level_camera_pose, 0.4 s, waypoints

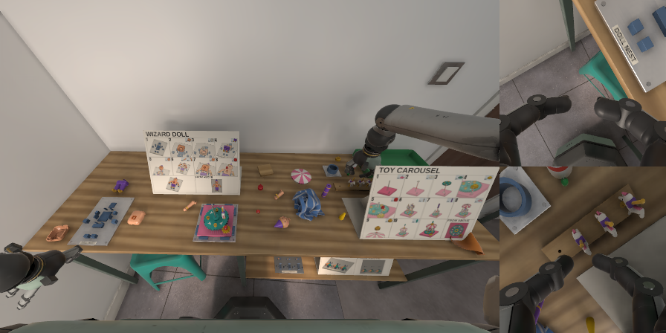R 485 562 496, 17 98 12, 84 -8 -54, 18, tips 0 -19 145, 23 103 129, 0 17 147, -23 103 129. L -597 604 141, -36 89 26, 58 0 82, 20, tips 0 20 129, 23 -103 129, 0 -18 130, -23 -103 129. Base. Head 0 46. Camera 676, 0 72 69, 100 0 0
R621640374517598512584492446018t500500500i500500500m500500500r500500500 L351651285464589526558500582020t500500500i500500500m500500500r500500500 B500500500 E500500

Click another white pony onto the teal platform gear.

R623650376517598512583492445018r500501499 L351651285464589526558499582021t500501500i500500501
